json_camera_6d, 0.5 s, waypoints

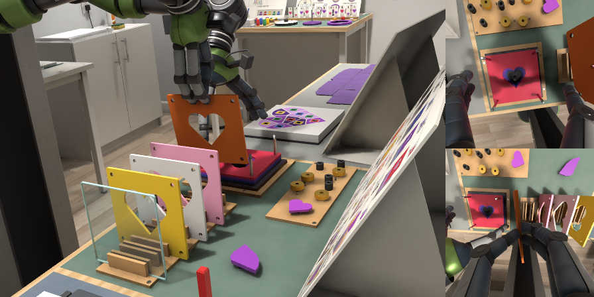R -36 -91 825, 12 91 39, -37 41 -84, 0, tips 0 -7 144, 12 8 146, -12 7 146. L 20 -44 969, 27 95 17, -67 31 -67, 126, tips 0 82 141, 12 -81 143, -12 -81 142. Base. Camera 414, -8 -93 -36
{"right": {"position": [-0.036, -0.091, 0.825], "rotation": [0.924, 0.046, -0.380, -0.365, 0.405, -0.838], "gripper": 0.000, "thumb": [0.000, -0.007, 0.144], "index": [0.012, 0.008, 0.146], "middle": [-0.012, 0.007, 0.146]}, "left": {"position": [0.020, -0.044, 0.969], "rotation": [0.689, -0.068, -0.721, -0.672, 0.312, -0.671], "gripper": 0.126, "thumb": [0.000, 0.082, 0.141], "index": [0.012, -0.081, 0.143], "middle": [-0.012, -0.081, 0.142]}, "base": [0.000, 0.000, 0.000]}

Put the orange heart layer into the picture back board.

{"right": {"position": [-0.012, -0.109, 0.839], "rotation": [0.981, -0.175, -0.087, 0.048, 0.647, -0.761], "gripper": 0.000, "thumb": [0.000, 0.017, 0.129], "index": [0.012, -0.013, 0.135], "middle": [-0.012, -0.014, 0.134]}, "left": {"position": [0.006, -0.085, 0.938], "rotation": [0.211, -0.363, -0.908, -0.895, 0.302, -0.329], "gripper": 0.126, "thumb": [0.000, 0.082, 0.141], "index": [0.012, -0.081, 0.142], "middle": [-0.012, -0.081, 0.142]}, "base": [0.000, 0.000, 0.000]}
